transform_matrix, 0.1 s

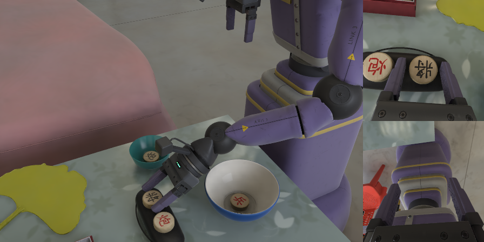R 225 -27 272, 0 0 -100, 0 -100 0, 68. L 528 171 55, 82 -2 -57, -3 -100 -1, 48. Camera 666 629 599, -32 -73 -60, -91 42 -2
right matrix: 1.000 0.001 -0.001 0.225 0.001 -1.000 -0.002 -0.027 -0.001 0.002 -1.000 0.272; gripper: 0.068
left matrix: 0.567 -0.028 0.823 0.528 -0.021 -1.000 -0.020 0.171 0.824 -0.006 -0.567 0.055; gripper: 0.048

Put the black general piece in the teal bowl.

right matrix: 1.000 0.000 0.000 0.225 0.000 -1.000 -0.002 -0.026 0.000 0.002 -1.000 0.272
left matrix: 0.567 -0.028 0.823 0.528 -0.021 -1.000 -0.020 0.171 0.823 -0.006 -0.568 0.055; gripper: 0.008
